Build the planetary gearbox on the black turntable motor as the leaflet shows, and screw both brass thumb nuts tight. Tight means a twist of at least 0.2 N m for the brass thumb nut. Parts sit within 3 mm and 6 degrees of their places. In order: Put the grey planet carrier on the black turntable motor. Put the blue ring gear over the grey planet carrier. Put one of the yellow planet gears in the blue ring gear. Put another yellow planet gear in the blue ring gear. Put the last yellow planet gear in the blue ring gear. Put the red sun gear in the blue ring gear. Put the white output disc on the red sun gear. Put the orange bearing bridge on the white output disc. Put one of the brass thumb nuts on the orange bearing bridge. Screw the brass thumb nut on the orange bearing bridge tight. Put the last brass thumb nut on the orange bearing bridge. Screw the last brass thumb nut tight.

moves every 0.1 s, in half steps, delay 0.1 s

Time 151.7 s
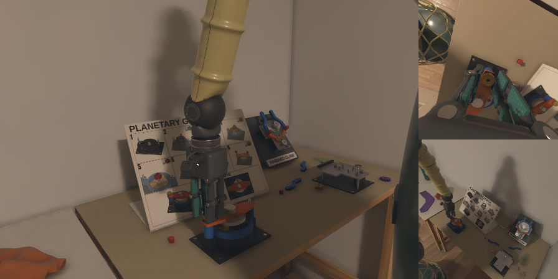C515 R499580403500600500429500570031e535410379

R500500500500394500500
R500500500502392499500
R501500497502392499500e518502553
R501500497500394500500
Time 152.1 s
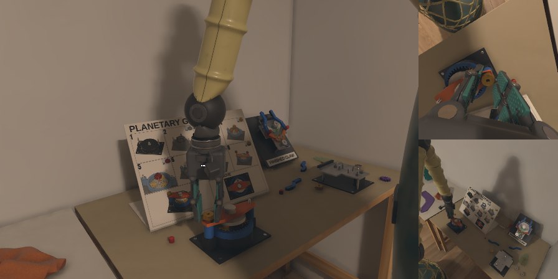C515 R499581403500600500400500500031e539410389

R501500502500394500500
R500500500502394499500
R499500498502394499500
R499500498501394497500
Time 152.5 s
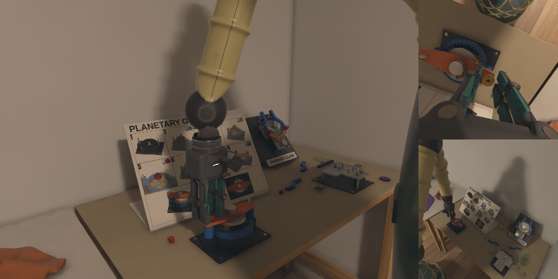C515 R499581403500600500432500426031e544411402

R501500502501394497500e530520576
R501500502500394500500
R500500500500394500500
R500500500502394499500
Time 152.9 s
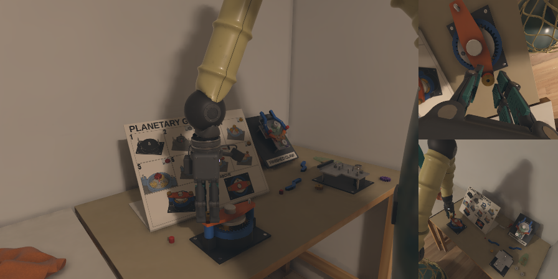C515 R499581403500600500508500400032e550415418

R500500500502394499500
R500500500499394498500e533544586
R500500500499394498500
R500502500500392500500e530546570
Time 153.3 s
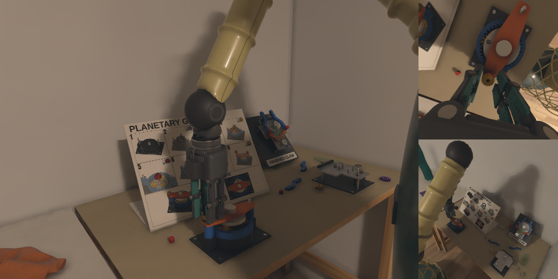C515 R499580403500600500579500438032e557422435

R499502498502392499500
R501500497502394499500e523544555
R500500500500394500500
R500500500500394500500
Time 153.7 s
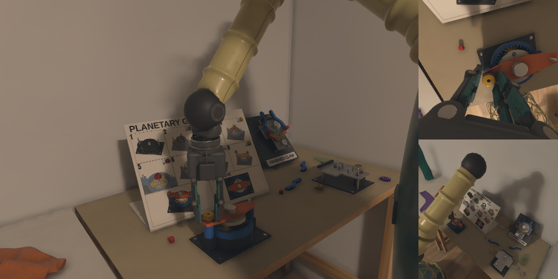C515 R499581402500600501599500516032e563432448

R499500498500396500500e517536538
R499500498501398497500
R500500500501398497500e515534533
R500500500500398500500
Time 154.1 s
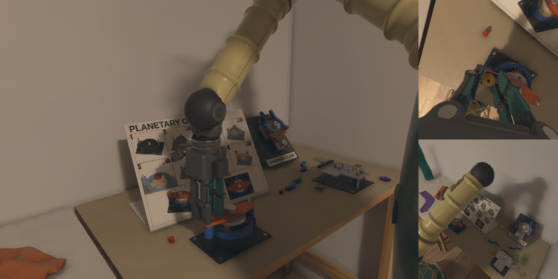C515 R499581403500600500557500582032e567440457

R502500499500398500500e514530526
R501500497500404500500
R500500500500440500500
R500500500
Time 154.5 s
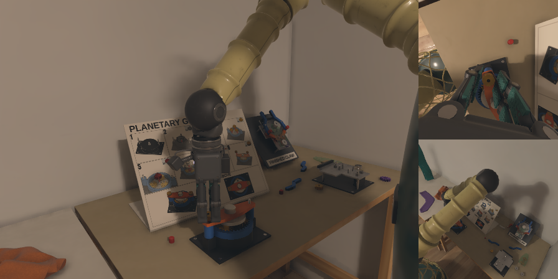C515 R499581403500600500483500599031e570446463

hold
hold
R500500500500500500468
hold
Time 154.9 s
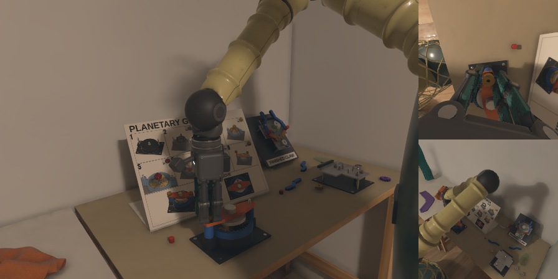C515 R499581403500600500475500597032e570447463

hold
hold
R499500498500508500500
R499500498500544500500e495492494
